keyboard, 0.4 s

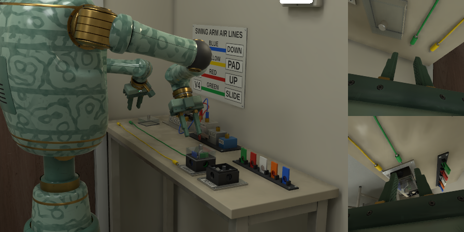R 67 413 1633, 25 87 -44, 94 -10 33, 34. L -175 424 2138, -19 86 47, -85 9 -52, 33. Base. Camera 507, 0 21 98, 100 -1 0

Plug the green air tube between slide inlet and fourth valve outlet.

R> d1 f43 s21 k9 q4 j1 L> a11 f35 w4 i5 e4 j6
